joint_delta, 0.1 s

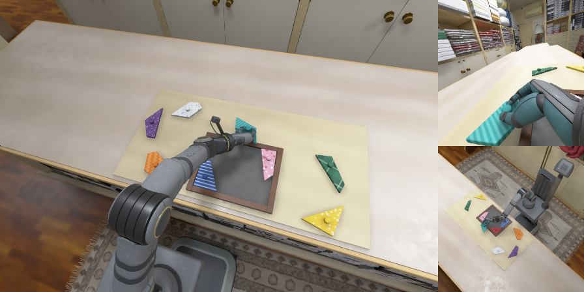R joints 7 35 4 100 70 -37 19, 643 -134 978, 83 0 -55, 0 -100 0, 6, tips 13 26 104, 13 53 105, 5 37 56. Torso joints 545. Base. Camera 214 -198 1642, 44 20 -88, 29 -96 -7

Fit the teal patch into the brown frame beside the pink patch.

R480486502527601405491494t500508498i501492498m500501499
